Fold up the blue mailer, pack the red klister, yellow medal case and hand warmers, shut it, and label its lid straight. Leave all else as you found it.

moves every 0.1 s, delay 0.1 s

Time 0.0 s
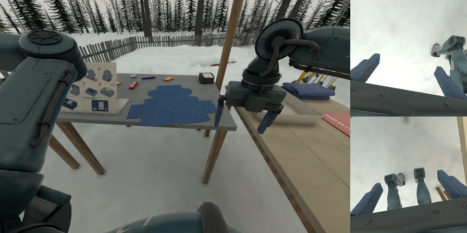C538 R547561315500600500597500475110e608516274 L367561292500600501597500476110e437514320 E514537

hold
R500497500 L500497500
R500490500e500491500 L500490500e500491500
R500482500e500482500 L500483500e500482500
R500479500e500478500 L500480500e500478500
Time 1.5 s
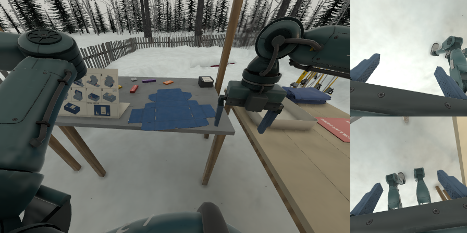C538 R547560315500600500597500475110e608516274 L367561292500600501597500476110e437514320 E514537

L497498497497501502500
L496496495496501503500e500509504
L495495494495501504500e500512505
L494494493494501505500e501513505
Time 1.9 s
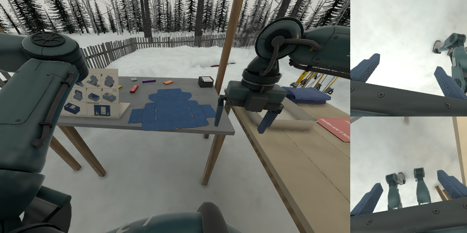C538 R547560315500600500597500475110e608516274 L366560291497600497597502475110e437516321 E514537

L494493493492502506500e502513504
L493491492491502507500e502517505
L493489492490502507500e501519505
L492486491489503508500e500521505
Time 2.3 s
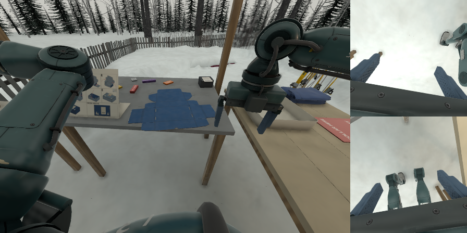C538 R547561315500600500597500475110e608516274 L363557288489598486596507472110e438522323 E514537

L493485491487503508500e501523505
L493483492486503509500e500525504
L494481494485504510500e502530504
L495478495484505510500e501531503
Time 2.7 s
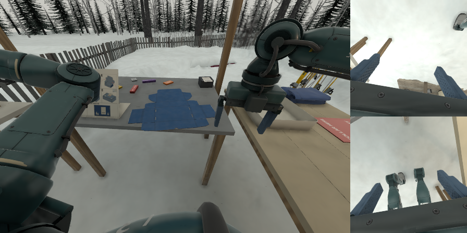C538 R547561315500600500597500475110e608516274 L360550284476592469593513466110e438532325 E514537

L496476497482505510500e501531502
L498475500481505511500e500534500
L500473504480505511500e499537498
L502472507478505511500e498538496
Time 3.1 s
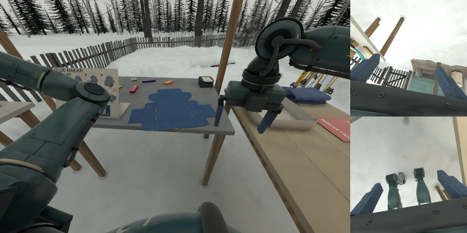C538 R547560315500600500597500475110e608516274 L359540283460576449588517456110e438545326 E514537

L505472510477506511500e499538494
L508473515476507512500e500539492
L511473521475507512500e498541489
L515476526473506512500e496543485
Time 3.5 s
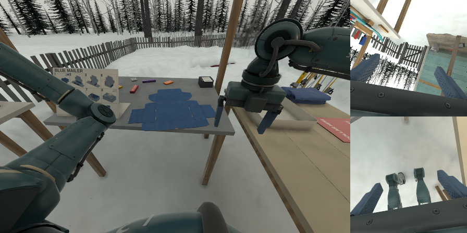C538 R547561315500600500597500475110e608516274 L361528287444548432581514443110e438562323 E514537

L519479530472506512500e495542482
L522484534471506512500e495542479
L526489538470506512500e494541476
L530495542469506512500e493540472
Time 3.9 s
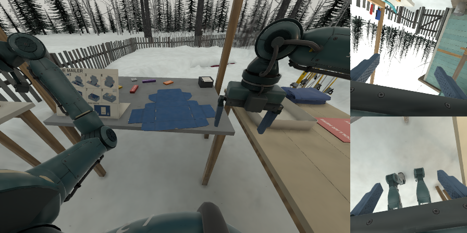C538 R547561315500600500597500475110e608516274 L369519300432507427573501432110e436580316 E514537

L533503543469506511500e493538469
L537511546468507512500e492537466
L545514551466508513500e490533465
L553509553468508513500e488522473
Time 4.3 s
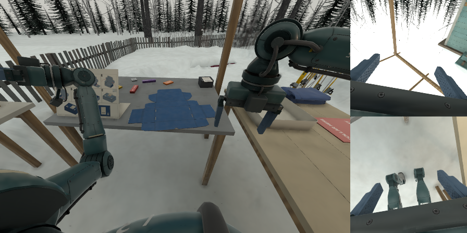C538 R547561315500600500597500475110e608516274 L383519319428463441568480430110e433596303 E514537

L560503550471508512500e487510484
L564504546472508512500e487505489
L569510542472507514500e487504490
L576510530475500519500e488501494
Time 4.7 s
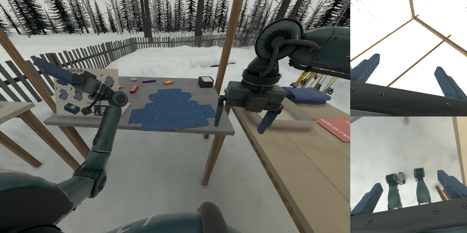C538 R547561315500600500597500475110e608516274 L407523341433430474566461435110e429603294 E514537

L588499506485486526500e491495503
L596489480498475530500e494488512
L594488463510469529500e496485517
L582493455519469524500e498483519
